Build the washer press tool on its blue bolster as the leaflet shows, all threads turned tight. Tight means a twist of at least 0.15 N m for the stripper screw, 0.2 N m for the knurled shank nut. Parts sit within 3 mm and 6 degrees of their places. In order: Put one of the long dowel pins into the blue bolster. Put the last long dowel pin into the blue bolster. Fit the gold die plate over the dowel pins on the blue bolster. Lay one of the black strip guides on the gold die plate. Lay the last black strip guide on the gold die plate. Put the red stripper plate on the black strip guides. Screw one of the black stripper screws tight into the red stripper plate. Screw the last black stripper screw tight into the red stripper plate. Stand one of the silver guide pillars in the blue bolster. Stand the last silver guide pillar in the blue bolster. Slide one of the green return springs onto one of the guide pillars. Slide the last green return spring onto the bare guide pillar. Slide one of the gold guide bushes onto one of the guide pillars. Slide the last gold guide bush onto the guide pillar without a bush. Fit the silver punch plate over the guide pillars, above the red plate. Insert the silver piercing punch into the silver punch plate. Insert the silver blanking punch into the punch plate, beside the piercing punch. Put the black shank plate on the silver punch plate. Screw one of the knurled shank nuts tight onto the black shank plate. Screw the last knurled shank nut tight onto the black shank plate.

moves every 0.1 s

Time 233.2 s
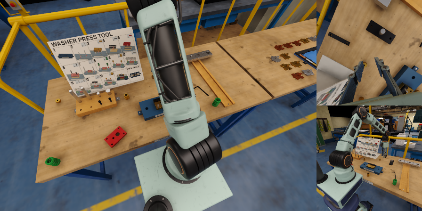C557 R503633406500600499592500461043e496523327

B513492500
hold
hold
hold
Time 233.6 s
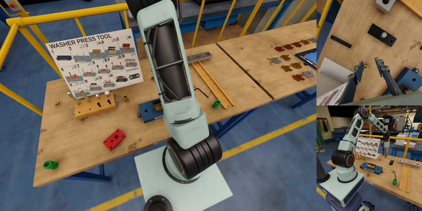C557 R503633406500600500592500461043e496523329

hold
hold
R498496503500497500500
R496494509500494500500
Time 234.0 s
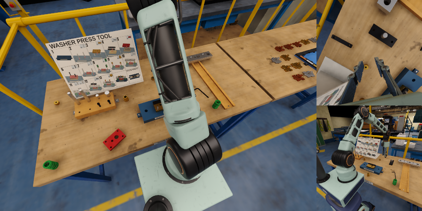C557 R502632407500600500593500464043e496523329

R492497520500487500500
R489502528500479500500
R486506532500474500500
R487508531501472500500
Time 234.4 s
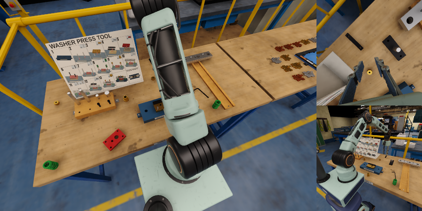C557 R497633419500600499600500495043e497530336

R487509530501472500500
R487510530501472500500
R488513527501476501500
R491515523501481501500
